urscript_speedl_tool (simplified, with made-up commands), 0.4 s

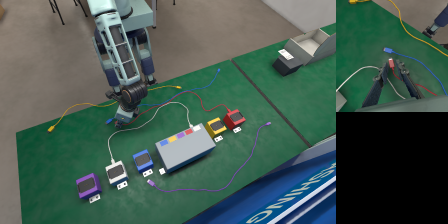R -190 740 377, -36 93 7, 19 0 98, 27. Base. Camera 764, 4 86 51, 100 -5 0

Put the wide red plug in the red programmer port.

speedl(in_tool([0.000, 0.000, 0.000, 0.00, -0.01, 0.00]), a=5)
rq_move(255)
set_base([0.000, 0.000, 0.000])
